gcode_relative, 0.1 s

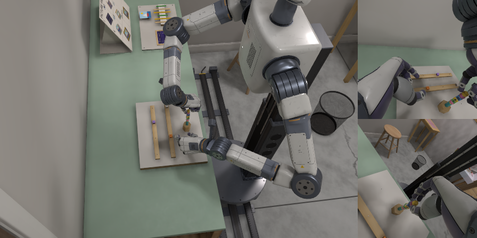R 339 -3 187, 0 0 -100, -91 -42 0, 16, tips 15 32 125, 23 62 125, 6 63 125, -10 40 66, -21 39 59. L 381 133 191, 7 -74 -67, -100 -10 0, 20, tips 15 -22 124, 15 -71 126, 6 -43 74, -10 -41 66, -21 -39 59. Base. Camera 541 828 1388, -10 -55 -83, -99 14 3

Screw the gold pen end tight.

T1 G91 G1 X0.0 Y0.0 Z0.0 A0.0 B0.0 C0.6 S14.7
T1 M100 (thumb) 0.1 2.0 -0.5
T1 M100 (index) 0.0 -1.0 0.0
T1 M100 (middle) 0.0 -1.0 0.0
T2 G91 G1 X0.0 Y0.0 Z0.0 A0.0 B0.0 C0.0 S20.0
